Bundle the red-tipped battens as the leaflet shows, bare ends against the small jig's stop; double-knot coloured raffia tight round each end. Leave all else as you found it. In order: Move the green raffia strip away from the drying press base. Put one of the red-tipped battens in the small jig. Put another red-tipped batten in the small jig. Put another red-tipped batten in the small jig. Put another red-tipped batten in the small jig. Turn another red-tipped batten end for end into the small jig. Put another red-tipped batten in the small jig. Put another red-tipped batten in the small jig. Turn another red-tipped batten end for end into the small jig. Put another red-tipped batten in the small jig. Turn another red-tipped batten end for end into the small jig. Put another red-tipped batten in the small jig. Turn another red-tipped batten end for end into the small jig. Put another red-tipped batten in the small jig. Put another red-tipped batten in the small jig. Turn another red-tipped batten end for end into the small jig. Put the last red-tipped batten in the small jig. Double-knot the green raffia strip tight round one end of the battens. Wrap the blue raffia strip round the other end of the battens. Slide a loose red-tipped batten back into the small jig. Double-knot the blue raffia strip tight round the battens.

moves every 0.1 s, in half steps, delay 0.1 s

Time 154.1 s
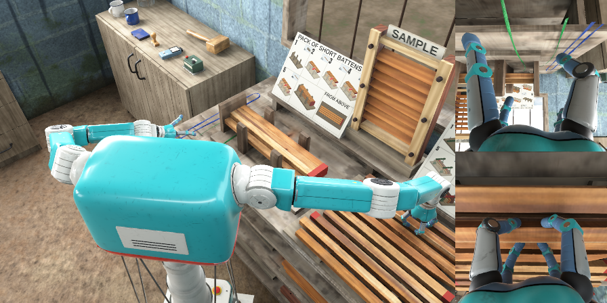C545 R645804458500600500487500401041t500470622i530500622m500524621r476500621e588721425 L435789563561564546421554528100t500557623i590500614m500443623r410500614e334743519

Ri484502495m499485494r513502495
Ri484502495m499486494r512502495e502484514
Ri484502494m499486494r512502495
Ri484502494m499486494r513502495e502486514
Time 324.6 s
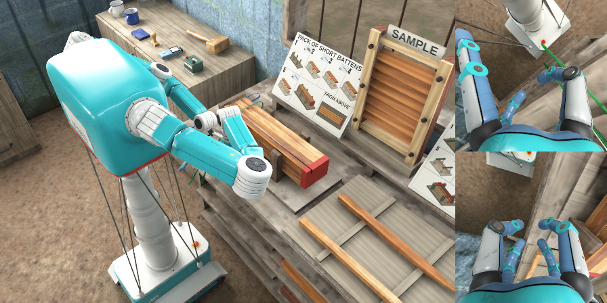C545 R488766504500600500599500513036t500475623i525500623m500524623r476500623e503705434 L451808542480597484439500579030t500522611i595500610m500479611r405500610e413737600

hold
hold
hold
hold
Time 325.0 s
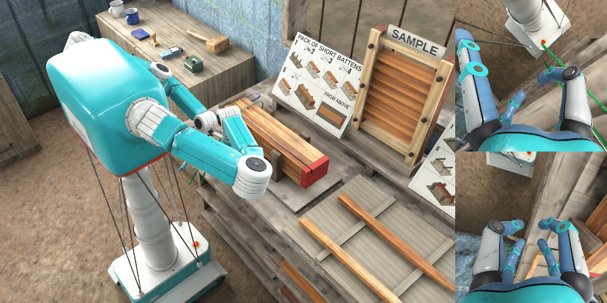C545 R488766504500600500599500513036t500475623i525500623m500524623r476500623e503705434 L451808542480597484439500579030t500522611i595500610m500479611r405500610e413737600

hold
hold
hold
hold
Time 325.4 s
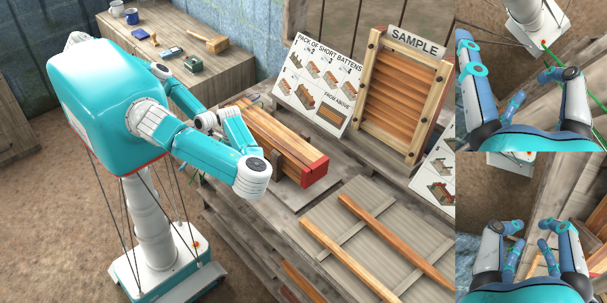C545 R488766504500600500599500513036t500475623i525500623m500524623r476500623e503705434 L451808542480597484439500579030t500522611i595500610m500479611r405500610e413737600

hold
hold
L501482502
L502464506
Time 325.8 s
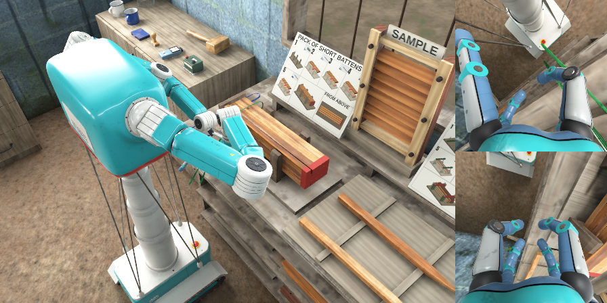C545 R488766504500600500599500513036t500475623i525500623m500524623r476500623e503705434 L451807542480597484439500579030t500522611i595500610m500479611r405500610e413737600

L504444511
L501428516502496499500
L493422532506488494500
L483420545511478490500
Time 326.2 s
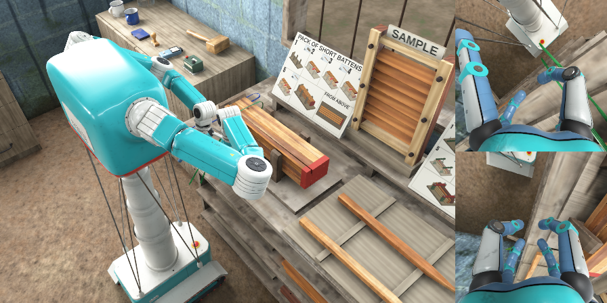C545 R488766504500600500599500513036t500475623i525500623m500524623r476500623e503705434 L451795545481597485437500578030t500522611i595500610m500479611r405500610e415733605

L478424555515472487500
L475426559518470486500
L473430559518466486500
L473436559517462486500
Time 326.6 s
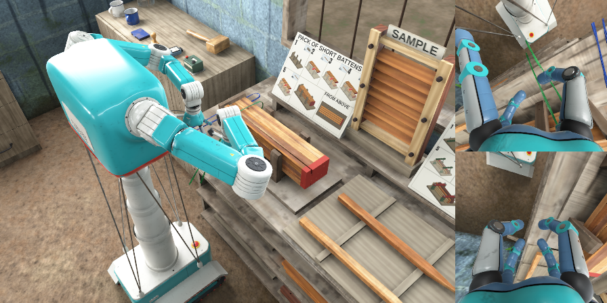C545 R488766504500600500599500513036t500475623i525500623m500524623r476500623e503705434 L448781556492599493424499565030t500522611i595500610m500479611r405500610e412726620

L475458552510456493500
L479482545504450499500
L482494542500446500500
L481498540500444500500e467508529
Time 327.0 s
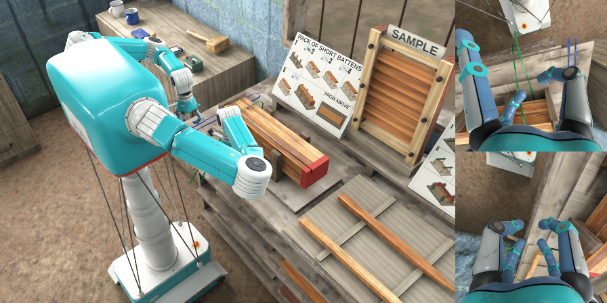C545 R488766504500600500599500513036t500475623i525500623m500524623r476500623e503705434 L443771569500600500405500532030t500522611i595500610m500479611r405500610e407724630

L479498540501446502500e469508527
L479498540501446502500
L481498538498446501500e465508528
L483500537497446499500e467490534
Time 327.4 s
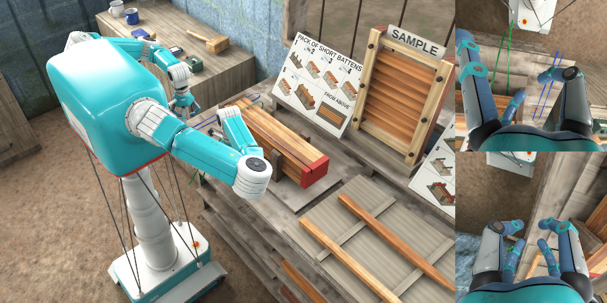C545 R488767504500600500599500513036t500475623i525500623m500524623r476500623e503705434 L439771578500600500400500490030t500522611i595500610m500479611r405500610e399726636

L488502529489448497500e460498532
L494504521480452496500
L499506515475452493500
L500506515474454492500
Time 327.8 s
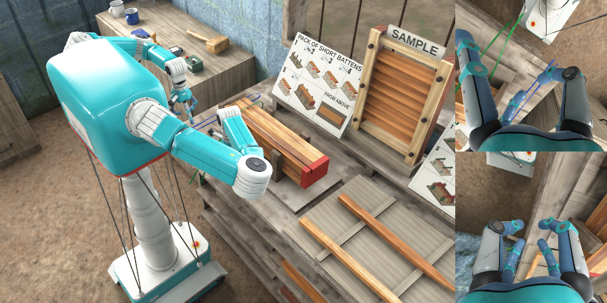C545 R488766504500600500599500513036t500475623i525500623m500524623r476500623e503705434 L437773584503599490411498453030t500522611i595500610m500479611r405500610e390727643

L500506513472454492500
L500506513472454492500e429544502
L500508513474454492500e429546495
L500508513474454492500
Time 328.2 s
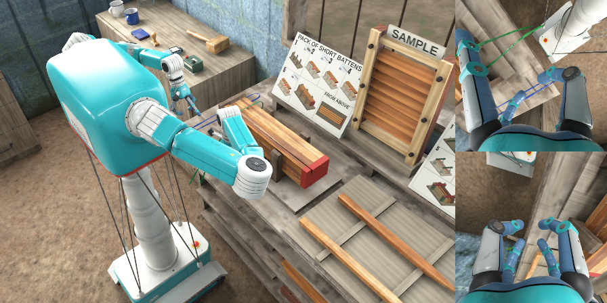C545 R488766504500600500599500513036t500475623i525500623m500524623r476500623e503705434 L437774586514596474430491429030t500522611i595500610m500479611r405500610e376735646

L500508513472454492500
L499508511472454492500
L497508511474454492500
L499508511474454490500
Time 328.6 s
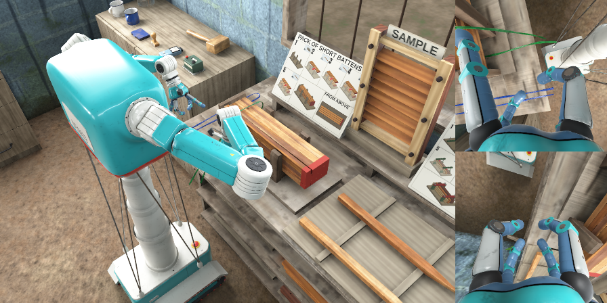C545 R488766504500600500599500513036t500475623i525500623m500524623r476500623e503705434 L438776588530588463458478412030t500522611i595500610m500479611r405500610e361743644

L499508511472454490500
L499508511472454492500
L499508511474454492500
L499506509474458492500
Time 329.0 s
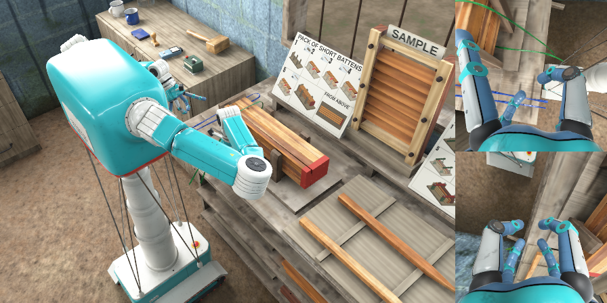C545 R488766504500600500599500513036t500475623i525500623m500524623r476500623e503705434 L439778591549577460488461409030t500522611i595500610m500479611r405500610e347750638

L497502505484474495500
hold
hold
hold
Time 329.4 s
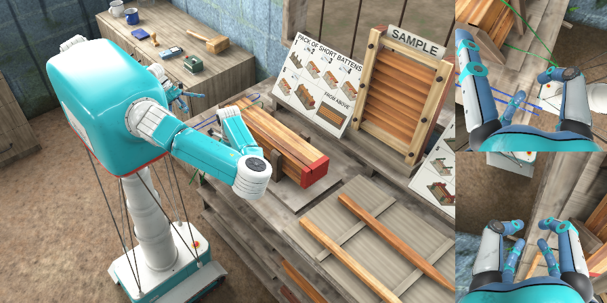C545 R488766504500600500599500513036t500475623i525500623m500524623r476500623e503705434 L439779592560571462505450414030t500522611i595500610m500479611r405500610e339755632

L499498498
hold
L501500497
hold
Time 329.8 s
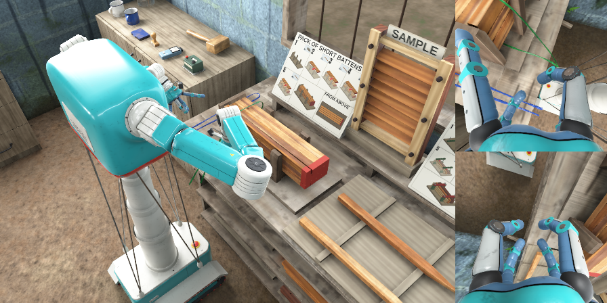C545 R488766504500600500599500513036t500475623i525500623m500524623r476500623e503705434 L439779592560571462504450414030t500522611i595500610m500479611r405500610e339755632

hold
hold
Lt500502502i501500499m500498502r499500499
Lt500513510i495500504m500487510r504500504
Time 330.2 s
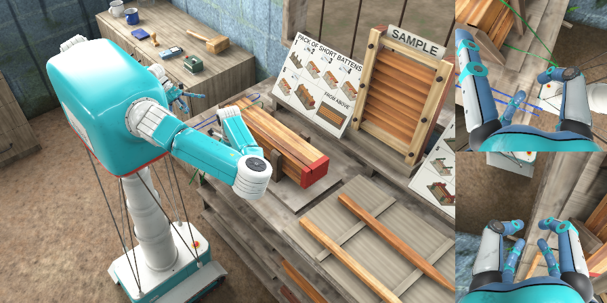C545 R488766504500600500599500513036t500475623i525500623m500524623r476500623e503705434 L439779592560571462504450414030t500522611i595500610m500479611r405500610e339755632

Lt500527513i487500509m500468514r513500509
Lt500544510i481500512m500458511r519500512
Li484500509m500462503r518500510
Lt500525499i491500504m500475498
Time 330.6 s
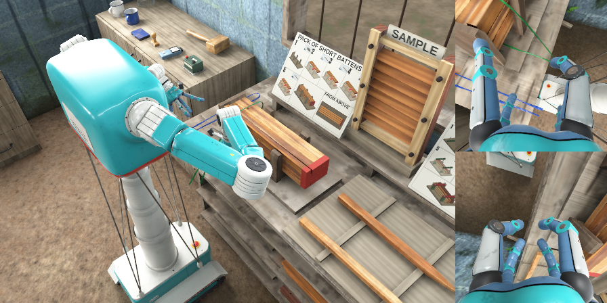C545 R488766504500600500599500513036t500475623i525500623m500524623r476500623e503705434 L439779592560571462504450414082t500547625i582500619m500452625r416500618e339755632

Lt500511498i498500500
Li502500498
Li503500497
R484508509
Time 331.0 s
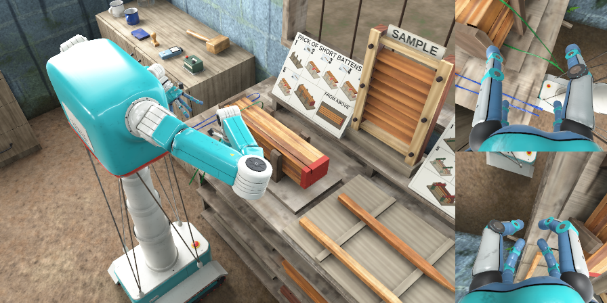C545 R488766504500600500599500513036t500475623i525500623m500524623r476500623e503705434 L439779592560571462504450414126t500573624i569500626m500428623r427500623e339755632

R457526529500502500500e500582538
R438540543500504500500e489624556
R433544547500506500500e483618564
R433544547500506500500 Li501500500
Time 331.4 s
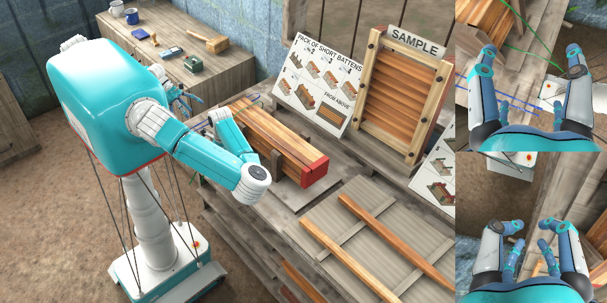C545 R480772509500600500599500512036t500475623i525500623m500524623r476500623e502720441 L439779592560571462504450414126t500573623i572500623m500427623r427500623e339755632

R433542547500504500500
R433542547502504499500
R431542547502504499500
R433544545500506500500e475550571
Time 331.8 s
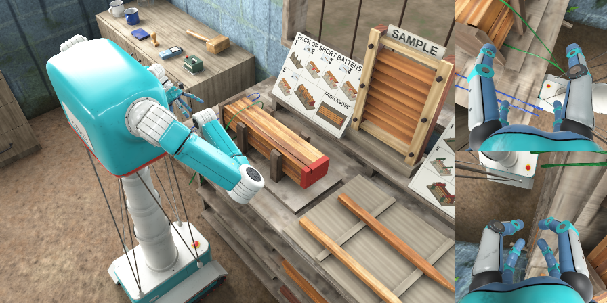C545 R464783521500600500600500508036t500475623i525500623m500524623r476500623e498739456 L439779592560571462504450414126t500573623i573500623m500427623r427500623e339755632

R435546546499506503500e482534573
R446552549492508507500e473534567
R460562553485512513500e465536560
R468568552481514519500
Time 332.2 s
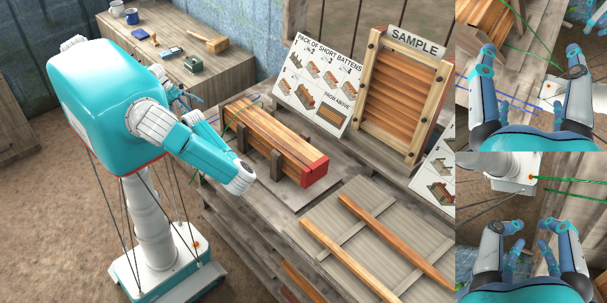C545 R451795532496600495600504502036t500475623i525500623m500524623r476500623e492749472 L439779592560571462504450414126t500573623i573500623m500427623r427500623e339755632

R475570552478516522500
R476566550479516519500
R479558545482514516500
R486540530487508513500
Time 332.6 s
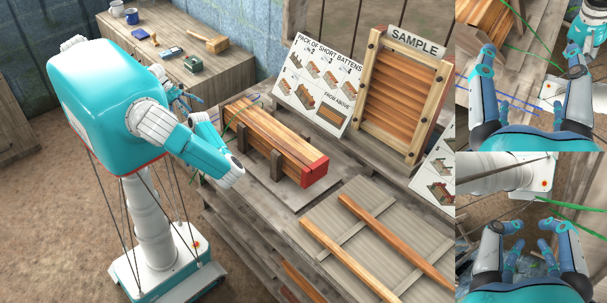C545 R446809542482597482598516490036t500475623i525500623m500524623r476500623e484755485 L439779592560571462504450414126t500573623i573500623m500427623r427500623e339755632

R494516513
hold
hold
R499498498500502500500
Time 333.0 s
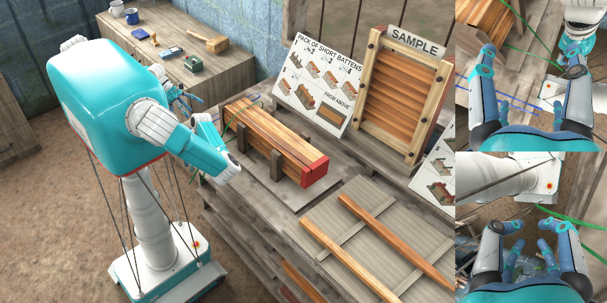C545 R444814546476594478597521485036t500475623i525500623m500524623r476500623e480757490 L439779592560571462504450414126t500573623i573500623m500427623r427500623e339755632

hold
R500498500500500500500
R497508505501500497500
R492524515504500494500
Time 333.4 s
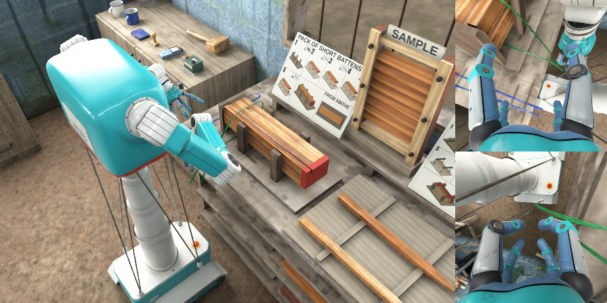C545 R444814546476594478597521485036t500475623i525500623m500524623r476500623e480757490 L439779592560571462504450414126t500573623i573500623m500427623r427500623e339755632

R490534522506500494500
R493538525506500494500
R501538523505500496500
R513538521
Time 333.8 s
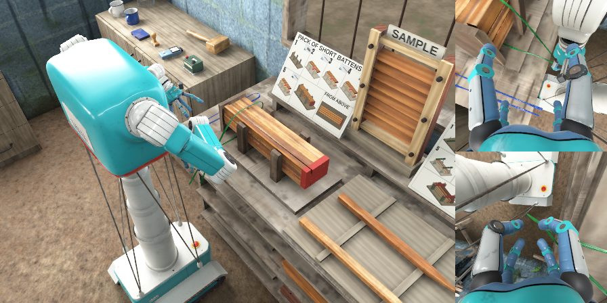C545 R443822551480596481597518485036t500475623i525500623m500524623r476500623e477758493 L439779592560571462504450414126t500573623i573500623m500427623r427500623e339755632

R516528516
R509510508
R505502503501500497500
L500498500
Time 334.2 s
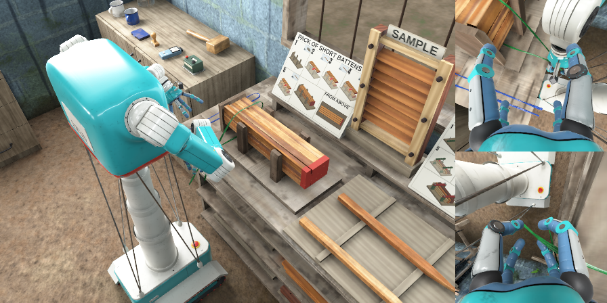C545 R445827553480596482597517486035t500475623i524500623m500524623r476500623e475759496 L439779592560571462504450414126t500573623i573500623m500427623r427500623e339755632

hold
Rm500502501
Ri502500500
R505500503
R504504507
R505506509
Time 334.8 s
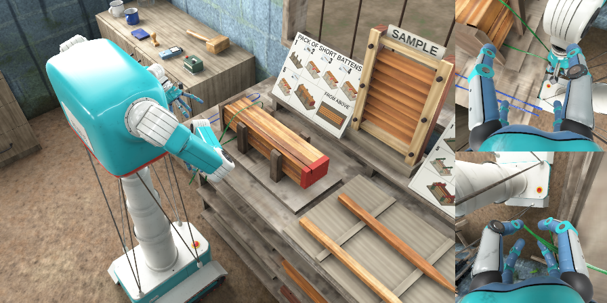C545 R445827553481597483598516486036t500475623i524500623m500525624r476500623e475759495 L439779592560571462504450414126t500573623i573500623m500427623r427500623e339755632

Ri503500501
Rm500502500
Rm500503500
hold
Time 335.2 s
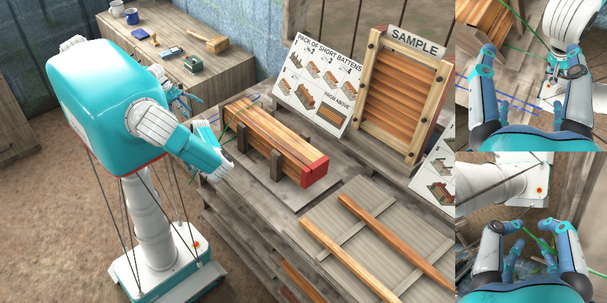C545 R445828554482597483598516486035t500475623i524500623m500523623r476500623e474759496 L439779592560571462504450414126t500573623i573500623m500427623r427500623e339755632

Rt500505500i495500500m500495500r505500500
hold
R508498506t500505500i494500500m500495500
Rt500505500i494500500m500495500r505500500
Rt500505500i495500500m500495500r505500500
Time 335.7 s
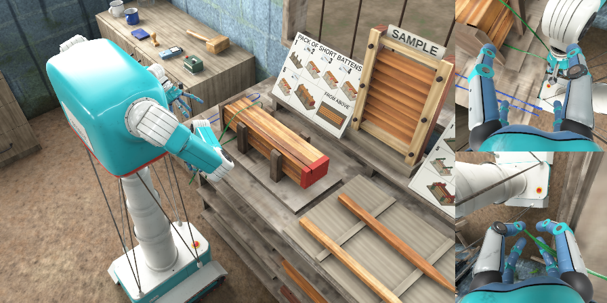C545 R445828554482597483598516486026t500479623i520500623m500519623r479500623e474759496 L439779592560571462504450414126t500573623i573500623m500427623r427500623e339755632

Rt500505500i494500500m500495500r505500500
Rt500505500i494500500m500495500r505500500
Rt500505500i494500500m500495500r505500500
Rt500505500i494500499m500495500r505500500
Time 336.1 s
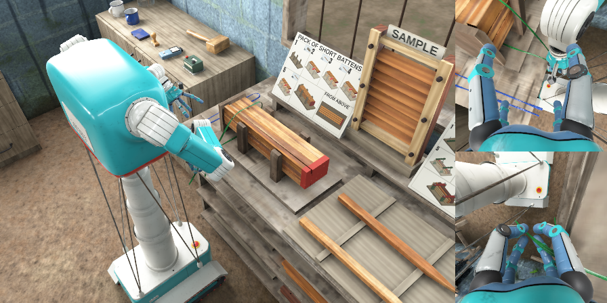C545 R446829554481597482598516485013t500486623i513500624m500512623r485500623e474759496 L439779592560571462504450414126t500573623i573500623m500427623r427500623e339755632

Rt500505500i494500499m500495500r505500500
Rt500505500i494500500m500495500r506500500
Rt500505500i495500500m500495500r506500500
Rt500506500i492500502m500493502r506500500
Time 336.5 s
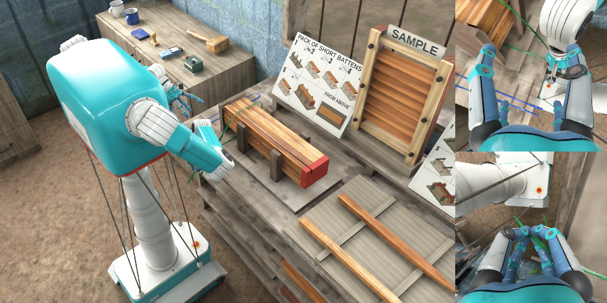C545 R446828554481597482598517486003t500491624i508500624m500508624r490500624e474758497 L439779592560571462504450414126t500573623i573500623m500427623r427500623e339755632

Rt500507499i491500500m500492500r508500500
Rt500508498i490500498m500491498r510500500
Rm500491497r511500499
Rt500511494i485500493m500484493r514500492
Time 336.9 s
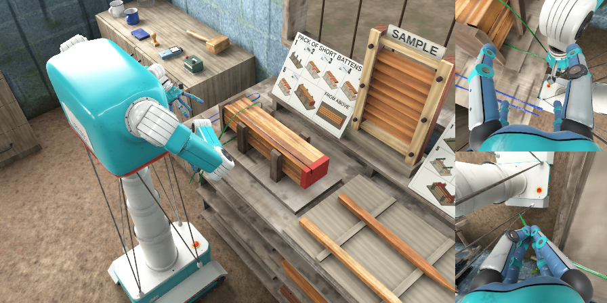C545 R446828554481596482598517486000t500493626i506500628m500506628r492500627e474758497 L439779592560571462504450414126t500573623i573500623m500427623r427500623e339755632

Rt500516490i476500487m500475487r522500486
Rt500520487i471500482m500469481r527500481
Rt500519488r527500482
Rr526500483
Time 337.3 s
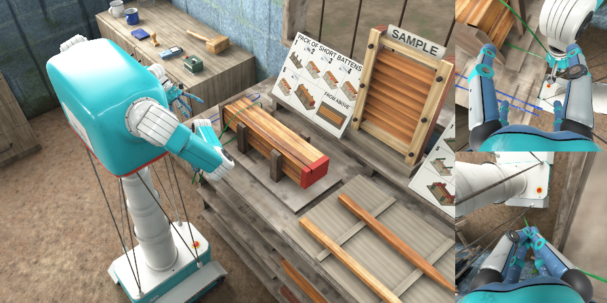C545 R446828554481596482598517486000t500494625i505500627m500506628r495500627e474758497 L439779592560571462504450414126t500573623i573500623m500427623r427500623e339755632

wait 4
R500498500
hold
hold
hold
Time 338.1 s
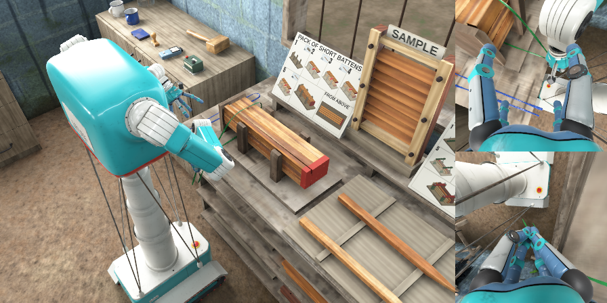C545 R446828554481596482598517486000t500494625i504500627m500506628r495500627e474758497 L439779592560571462504450414126t500573623i573500623m500427623r427500623e339755632

R500498500
hold
hold
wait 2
R492482494504498499500
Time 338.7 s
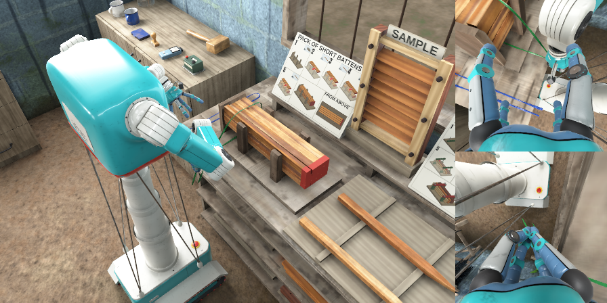C545 R446828555481596482598517486000t500494625i504500627m500506628r495500627e474758497 L439779592560571462504450414126t500573623i573500623m500427623r427500623e339755632

R486464488507496496500
R479450481508496493500e519496479
R477442480508494493500
R475438481507490496500
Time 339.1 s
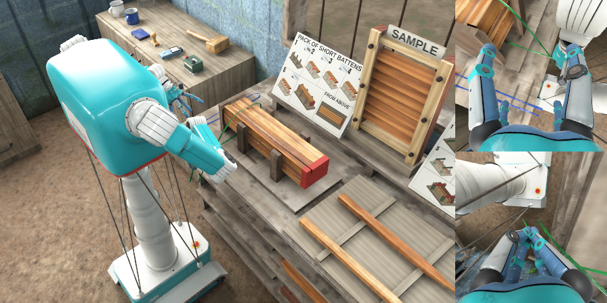C545 R443820552485598487598514489000t500494625i504500627m500506628r495500627e477758493 L439779592560571462504450414126t500573623i573500623m500427623r427500623e339755632

R476436483503486497500
R477436482499482498500
R481440485500482500500
R486462490
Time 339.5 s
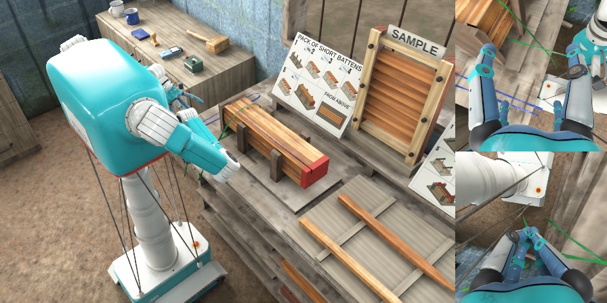C545 R438807549488599488599512501000t500494625i504500627m500506628r495500627e479757492 L439779592560571462504450414126t500573623i573500623m500427623r427500623e339755632

R494486496500496500500
hold
hold
hold
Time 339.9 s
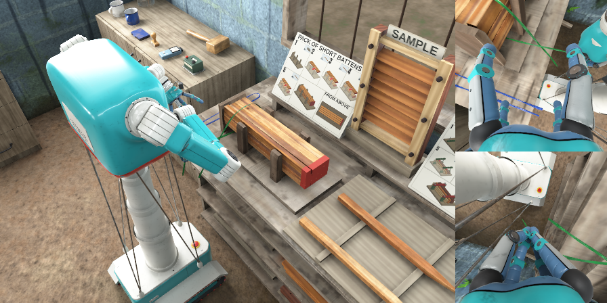C545 R437804548489599487599512504000t500494625i504500627m500506628r495500627e480756493 L439779592560571462504450414126t500573623i573500623m500427623r427500623e339755632

hold
hold
hold
R509476510496480501500e522474529 Lt500497500i497500500m500502500r503500500
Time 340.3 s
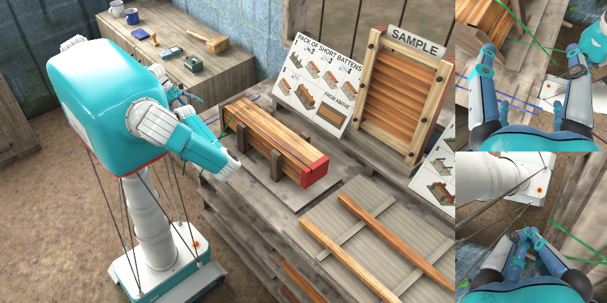C545 R437804548488599487599512504000t500494625i504500627m500506628r495500627e480756493 L439779592560571462504450414126t500573623i573500623m500427623r427500623e339755632

R520454517492458502500e546444559 Lt500489500i489500500m500511500r511500500
R526444521492450502500e556424568 Lt500488500i488500500m500512500r511500500
R525444519493450504500e551416568 Lt500490499i489500499m500511499r511500499
R523444518493450504500e539420561 Lt500493499i490500499m500510499r510500499
